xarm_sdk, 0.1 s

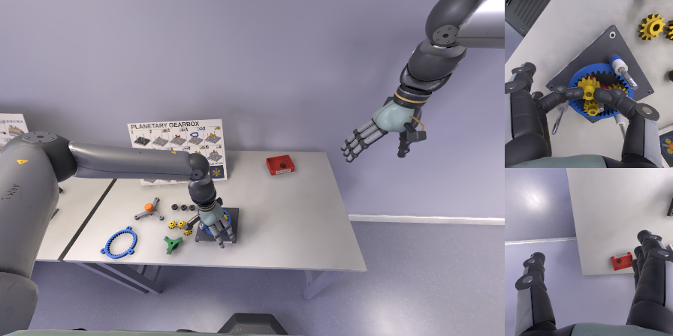R 528 -326 396, 0 0 -100, 0 100 0, 126, tips 0 -75 145, 23 74 147, 0 74 147, -23 74 147. L 461 155 66, -2 -1 -100, 71 71 -3, 11, tips 0 15 128, 23 -78 145, 0 -14 130, -23 -77 145. Base. Camera 136 1 743, 68 2 -73, 2 -100 0
right.set_servo_cartesian([528.2, -326.3, 396.2, -180.0, -0.1, 179.9])
right.set_gripper_position(850)
right.move_thumb(0.0, -75.3, 145.1)
right.move_index(23.0, 73.7, 146.7)
right.move_middle(0.0, 73.7, 146.7)
right.move_ring(-23.0, 73.7, 146.7)
left.set_servo_cartesian([461.3, 155.0, 66.3, -178.5, -0.5, 134.8])
left.set_gripper_position(72)
left.move_thumb(0.0, 14.8, 128.1)
left.move_index(23.0, -78.5, 144.8)
left.move_middle(0.0, -13.6, 130.0)
left.move_ring(-23.0, -77.4, 145.1)
base.move(0.0, 0.0, 0.0)

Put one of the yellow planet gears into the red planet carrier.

right.set_servo_cartesian([528.0, -326.5, 396.2, -179.9, -0.1, 179.9])
right.move_index(23.0, 73.6, 146.8)
right.move_middle(0.0, 73.6, 146.8)
left.set_servo_cartesian([461.3, 155.1, 60.6, -178.5, -0.4, 134.9])
left.set_gripper_position(0)
left.move_thumb(0.0, 9.6, 125.8)
left.move_index(23.0, -78.9, 144.9)
left.move_middle(0.0, -4.9, 125.4)
left.move_ring(-23.0, -77.4, 145.0)
base.move(0.1, -0.1, 0.0)
